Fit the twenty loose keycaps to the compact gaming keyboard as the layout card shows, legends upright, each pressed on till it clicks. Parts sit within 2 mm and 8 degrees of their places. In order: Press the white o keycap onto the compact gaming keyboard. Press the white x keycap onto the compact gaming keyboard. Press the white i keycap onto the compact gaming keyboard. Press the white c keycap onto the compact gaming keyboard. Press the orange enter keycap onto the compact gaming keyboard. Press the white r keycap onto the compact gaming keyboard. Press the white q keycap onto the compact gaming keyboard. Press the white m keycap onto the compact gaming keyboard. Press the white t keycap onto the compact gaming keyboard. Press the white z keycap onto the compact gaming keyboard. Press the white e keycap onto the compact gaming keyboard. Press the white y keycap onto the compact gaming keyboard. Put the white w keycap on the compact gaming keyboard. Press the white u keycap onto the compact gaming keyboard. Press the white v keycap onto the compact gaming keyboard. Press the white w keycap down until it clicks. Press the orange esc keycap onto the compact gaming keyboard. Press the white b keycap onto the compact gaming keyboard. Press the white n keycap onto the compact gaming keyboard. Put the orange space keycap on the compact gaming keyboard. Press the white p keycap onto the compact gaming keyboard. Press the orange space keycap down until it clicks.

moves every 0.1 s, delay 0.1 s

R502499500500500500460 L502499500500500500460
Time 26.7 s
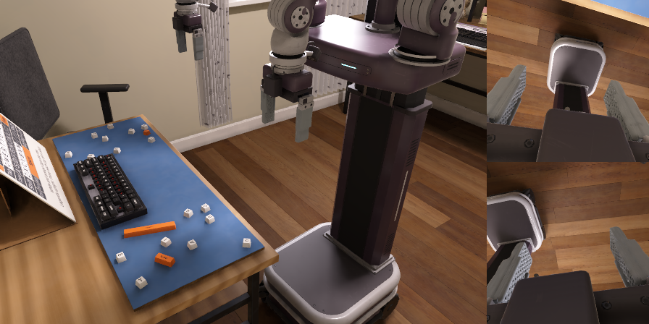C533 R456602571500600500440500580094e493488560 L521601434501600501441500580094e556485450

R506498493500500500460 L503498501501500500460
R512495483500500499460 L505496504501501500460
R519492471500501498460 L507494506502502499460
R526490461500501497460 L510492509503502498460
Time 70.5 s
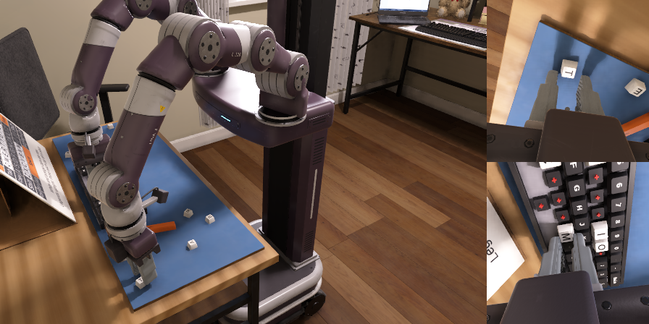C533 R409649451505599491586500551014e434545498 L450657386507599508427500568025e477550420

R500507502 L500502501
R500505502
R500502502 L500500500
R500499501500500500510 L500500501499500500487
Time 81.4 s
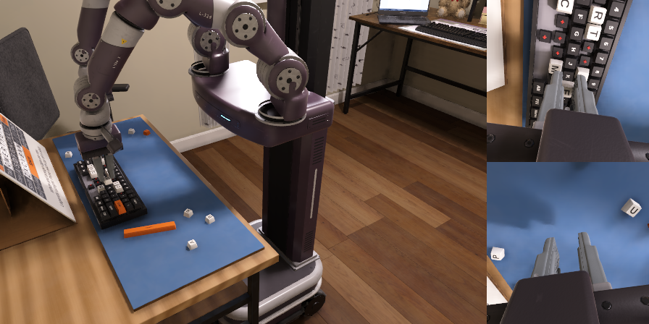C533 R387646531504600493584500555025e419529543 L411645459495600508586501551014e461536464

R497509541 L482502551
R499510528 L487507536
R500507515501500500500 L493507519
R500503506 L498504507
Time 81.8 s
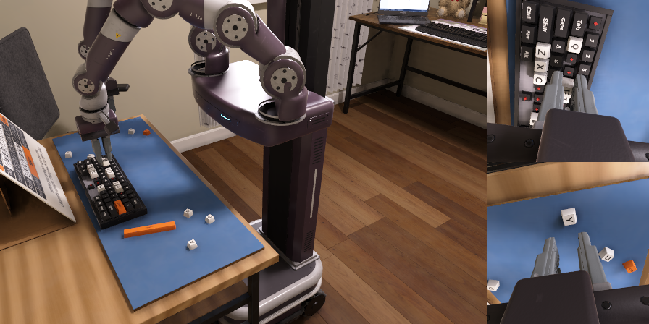C533 R386650548506599491583501555025e416532554 L404647480495600508586501551014e457540475

hold
L502500500501500500500
hold
hold
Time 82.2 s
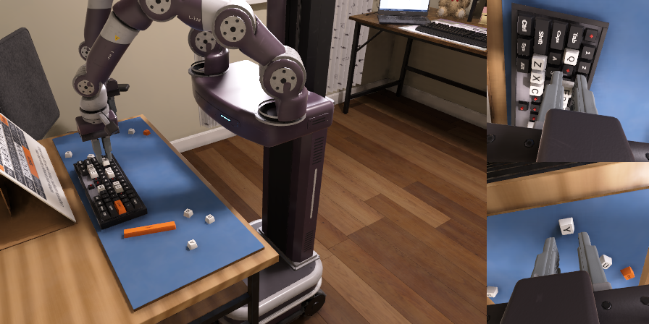C533 R386651549506599491583500555025e415533555 L403648482495599509586500551014e456541476

hold
L501499499
R502498499 L502499498
hold
hold
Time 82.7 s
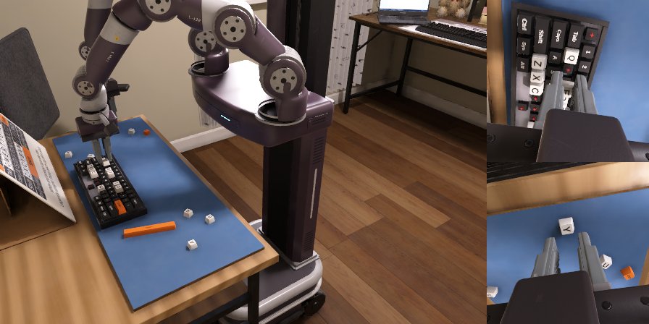C533 R386651549506599491583500555025e415533555 L403648482495599509586500551014e456541476

R501499499
hold
R501500499 L501500500
R502503499 L501504500
R503506499 L501508500
R502508499 L500510500
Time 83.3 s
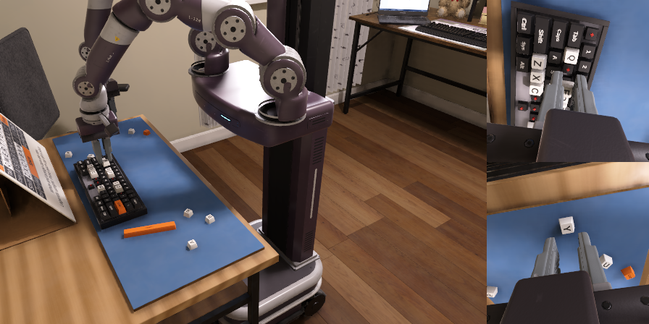C533 R386651549506599491583500555025e415533554 L403649482495599509586500551014e456542476

R501507500 L500509500
R501505500 L501508500
R501504500 L501506500
R501503500 L501507500
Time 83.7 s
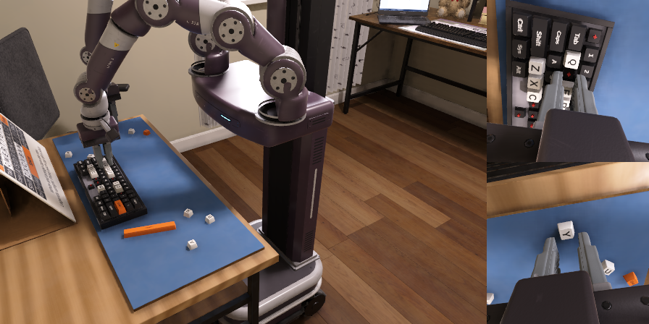C533 R386654549506599491583500555025e413535554 L403652481495599509586500551014e455544476

L501505500500500500500
R500500499 L501503500
R500499499500499500487 L501500500500500500510
hold
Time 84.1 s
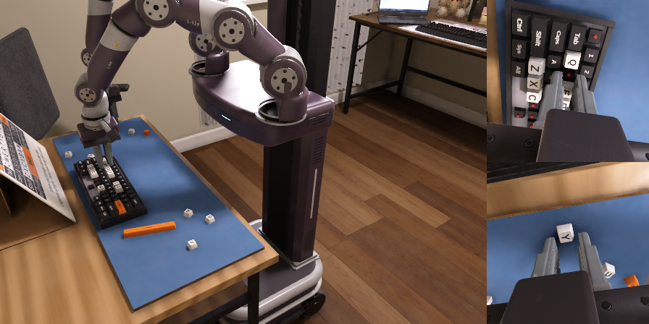C533 R386655549506599491583500555025e412536554 L403653481495600508586500551015e455545476

R501498500500500500500 L501499500
hold
R502497500 L502498500
R502487498 L505490497501496500500
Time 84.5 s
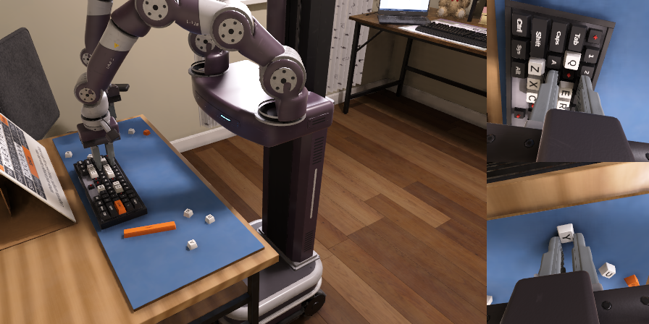C533 R386655549506599491583500556014e413536554 L403653481495600508586500551025e455544476

R503476493 L511483493502491498500
R508473477 L524485485503480496500
R515477459500501500500 L535493478504469494500
R518484448 L540498474504464492500
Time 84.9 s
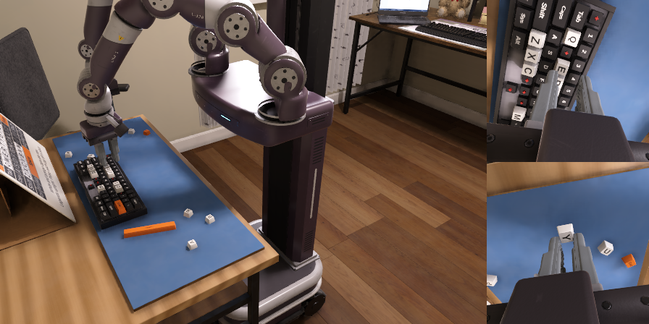C533 R388647542506599491583500556014e417530552 L410648477497599510573495568025e458539474

R518490445500501500500 L541500474504463491500
R518495446 L540500475503463490500
R519498446499501500500 L541500475503464490500
R519499445 L541499475502464490500
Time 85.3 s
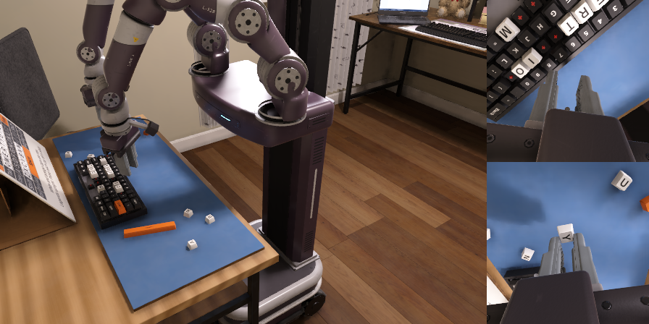C533 R395643520505600492584500555014e424526538 L426648466502599515527485595025e464534466

R519499444499501499500 L541499474501463489500
R519499444 L541500474501463488500
R519500444498501500500 L541501474501464488500
R519500445 L541502474500464488500
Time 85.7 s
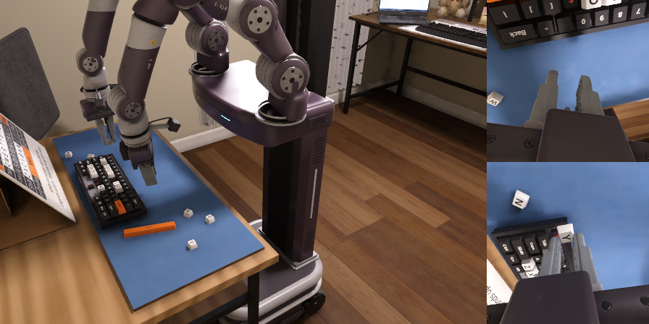C533 R403643496506600492584499554014e429528525 L443647455508598520472483594025e470530457

R518500445499501500500 L541502474499464487500
R518500445 L541505474498464488500
R518502447499501500500e506509483 L540508475497465489500e510501474
R514505459e506513476 L531510480496472491500e505501484
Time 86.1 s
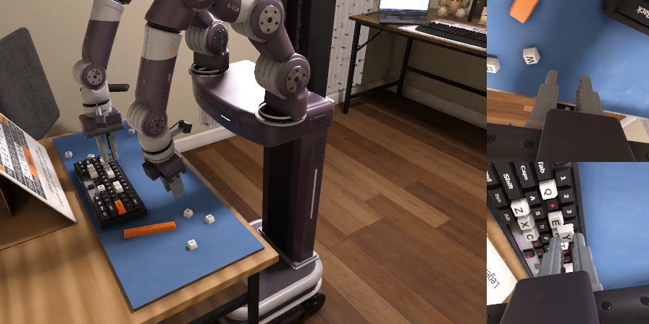C533 R410643473505600492585500553014e434532512 L459649444512596524426492567025e476530447

R509508474499501500500e501508487 L520510487497482494500e503506485
R504507489e499508491 L509506494498492497500e501505493
hold
L500499501499500500500
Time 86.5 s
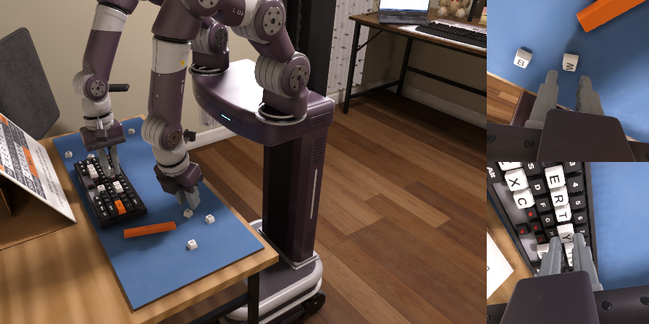C533 R413645463505600492586500552014e436536505 L466653439514596525413500549025e478532440

hold
hold
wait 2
L500499502
R500500502
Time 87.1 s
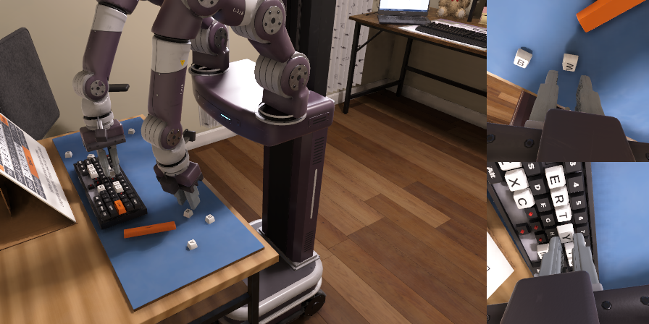C533 R413646463505599491586500552014e436536505 L466653439514596524413500549025e478531440

hold
hold
hold
R501503500 L501503501500498500500
R501507500 L501507501500497500500
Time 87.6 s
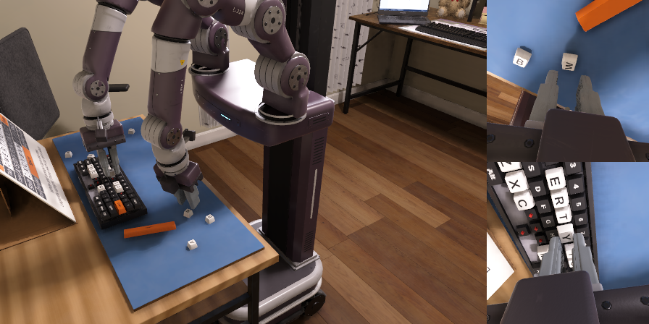C533 R413646464505599491586500552014e436536505 L466652439514596524413500549025e478531441

R501509500 L501508501
R501509500 L500507500
R501508501 L500506501
R500506501 L501504501
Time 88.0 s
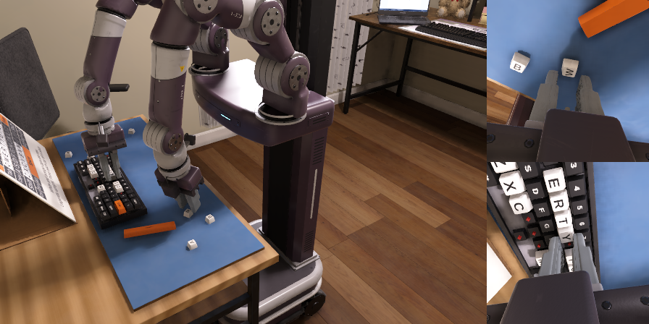C533 R413650463505599491586500552014e435539503 L466656439513596524411500547025e477534439

R500505502 L500502501
hold
R500502502
R500499502500500500510 L500500501500500500487
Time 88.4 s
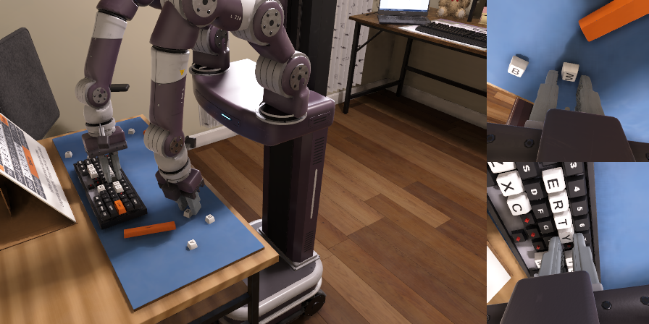C533 R413650463505599491586501552015e435539503 L467657439513596524411500546025e476535439

hold
L501499501
L501499501
R501497502500499500500 L501497501
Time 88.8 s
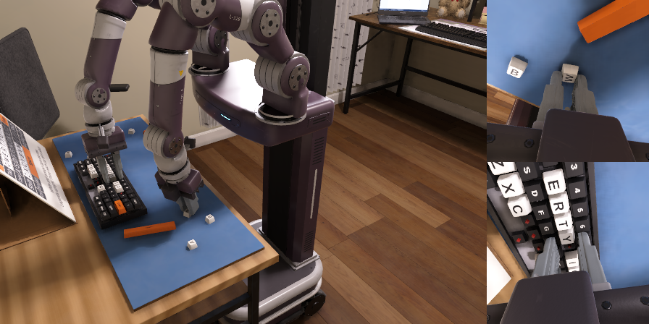C533 R413650463505599491586500552025e435539503 L466657439513596524411500547015e476535439

R500490506500498499500 L499486502500499500500
R499483514500495499500 L494476505500497500500
R498486532500490498500 L479473516499491501500
R497493549500484496500 L463478527498484501500
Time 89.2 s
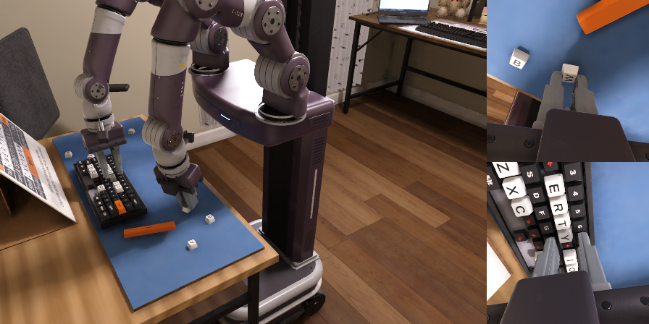C533 R412647466506599491584500555025e435536506 L465652440512596525411500545015e478531441

R496498557500482496500 L453485534499479502500
R496499558499481496500 L450490535500478502500
R497499558499481495500 L450494535500478503500
R497499558500481495500 L450497535501477503500
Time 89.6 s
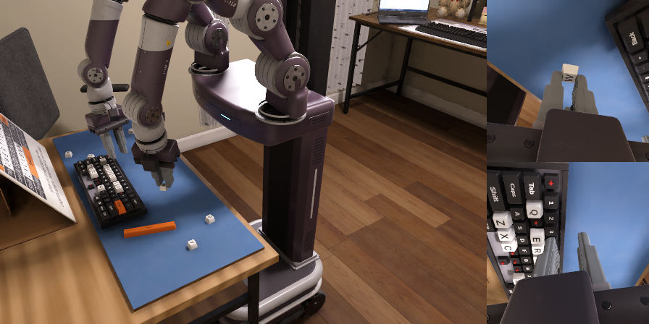C533 R411645488513599492568497573025e431530518 L448646452505597524402501520015e474527452

R497499558499481495500 L450499535501477503500
R497500558499482496500 L449499534502478503500
R497501558498482495500 L449498535502478503500
R497502557498481495500 L449498535503477503500
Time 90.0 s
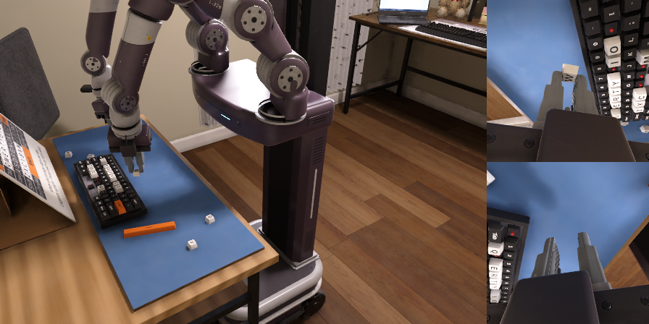C533 R410645512521598494545496589025e426528531 L427645467496597524401498487015e467530462

R497505557498481497500 L450499534503477502500
R497508554498483499500 L453501533503479500500
R497510540498487499500 L465504525503484499500
R499510525499491500500 L478507516502490500500
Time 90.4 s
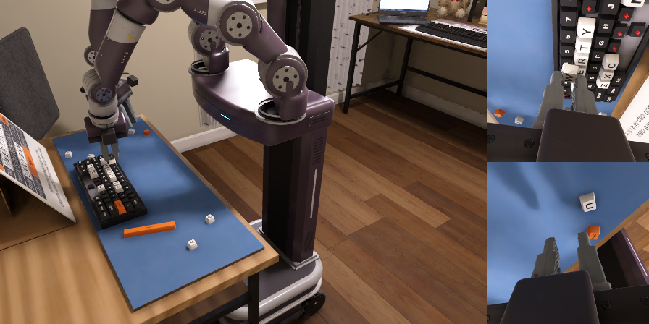C533 R408647535527596495521499598025e421529544 L407646481488596523410499457015e459536471

R500506512 L490505507501495500500
hold
hold
L501500500
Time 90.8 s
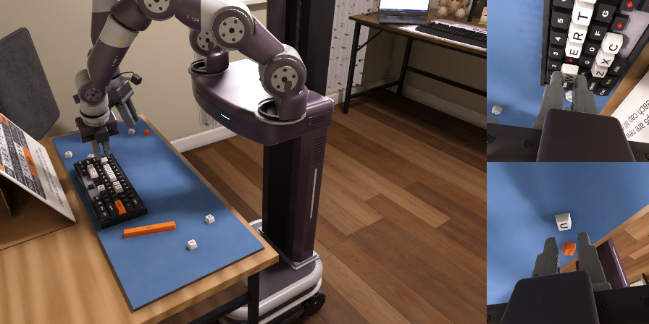C533 R408650542527596496513501599025e418531548 L401648486487596524414501448015e456540473

hold
hold
R501499499 L501499499
hold
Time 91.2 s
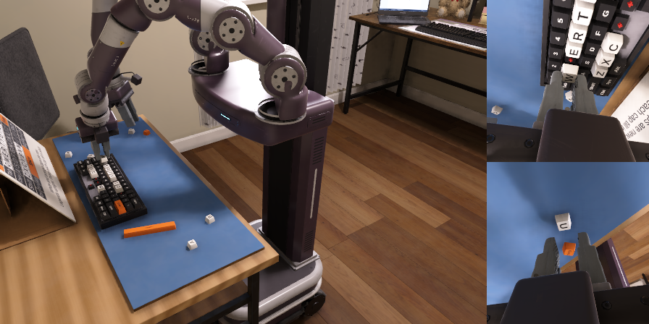C533 R408650542527596496513500599025e418531548 L401648486486596524414501449015e456540473

R502499499
hold
hold
hold
R501503499 L502503499
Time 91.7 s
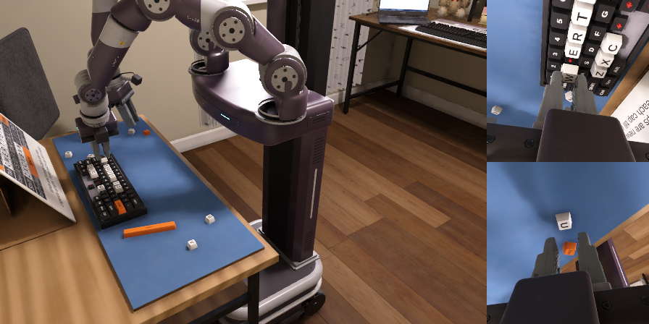C533 R408650542527596496513500599025e418531548 L401648486486596524414501449015e456540473

R500507499 L502507499
R500508499 L502509499
R501507500 L501509500
R502506500500500500500 L501508500
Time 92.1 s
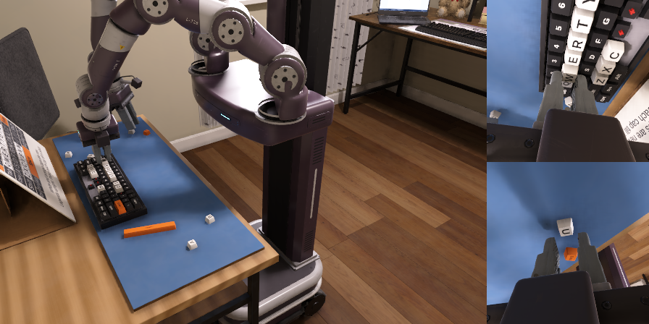C533 R407653542527596496513500599025e416533547 L401651485487596524414501449015e455542473

R501504500 L501506500500500501500
R501502500 L501504500
R500501500
L502501500
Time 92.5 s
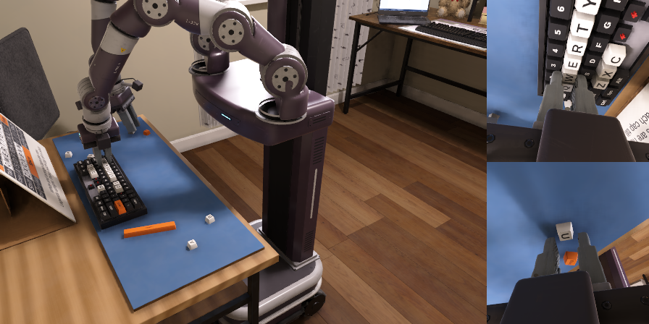C533 R408655542528596496513500599025e415535547 L401652485486596523414500448015e454543473

R501500499500500500487 L502499500501500500510
hold
hold
hold
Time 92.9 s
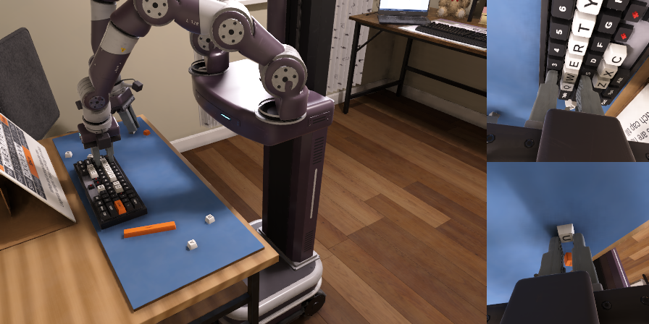C533 R408655542528596496513500599014e415535547 L401652486486596524414500448025e455543473

R500497500 L502497499
R501487499 L507490494499500499500
R502477495500502501500 L514484486498500499500
R504474478500507501500 L527487471496500498500
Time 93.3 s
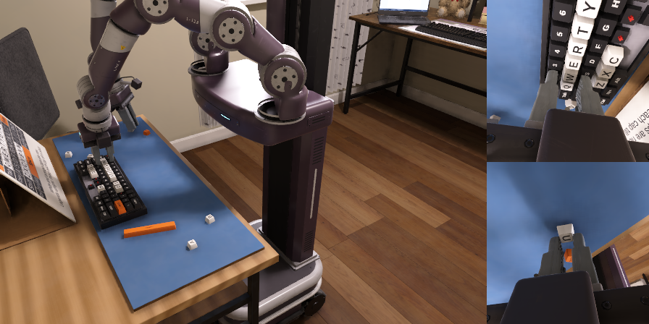C533 R407652541527596496513500599014e416534547 L403650484487596523414501449025e455542473

R506477461500512501500 L540495458494499496500
R505484450500515501500 L546499452493499495500
R506490447500517501500 L546500451493499495500
R506495447499517501500 L546501451492499495500
